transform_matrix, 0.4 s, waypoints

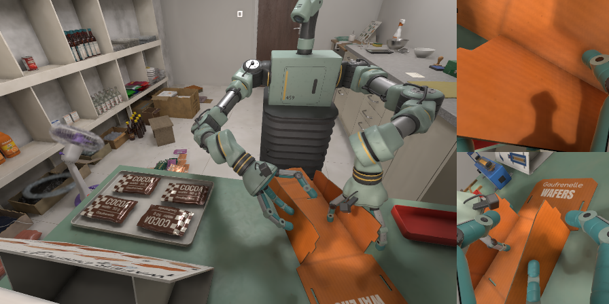R 686 -70 121, 41 80 -44, 29 -57 -77, 90, tips 0 -53 146, 46 26 147, -45 28 146. L 632 118 31, 9 17 -98, -25 -95 -19, 130, tips 0 73 147, 63 -36 147, -63 -36 147. Base. Camera 1050 -168 527, -81 -14 -56, -15 99 -3
right matrix: 0.865 0.288 0.411 0.686 -0.192 -0.567 0.801 -0.070 0.464 -0.771 -0.436 0.121; gripper: 0.090; thumb: 0.000 -0.053 0.146; index: 0.046 0.026 0.147; middle: -0.045 0.028 0.146
left matrix: 0.964 -0.252 0.089 0.632 -0.264 -0.949 0.171 0.118 0.042 -0.188 -0.981 0.031; gripper: 0.130; thumb: 0.000 0.073 0.147; index: 0.063 -0.036 0.147; middle: -0.063 -0.036 0.147
base: 0.000 0.000 0.000

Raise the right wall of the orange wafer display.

right matrix: 0.864 0.290 0.412 0.678 -0.187 -0.575 0.797 -0.041 0.467 -0.765 -0.442 0.110; gripper: 0.089; index: 0.046 0.027 0.146; middle: -0.045 0.023 0.146
left matrix: 0.961 -0.261 0.090 0.630 -0.274 -0.938 0.212 0.119 0.029 -0.229 -0.973 0.021; gripper: 0.132; thumb: 0.000 0.076 0.146; index: 0.063 -0.036 0.146; middle: -0.064 -0.036 0.147
base: 0.000 0.000 0.001
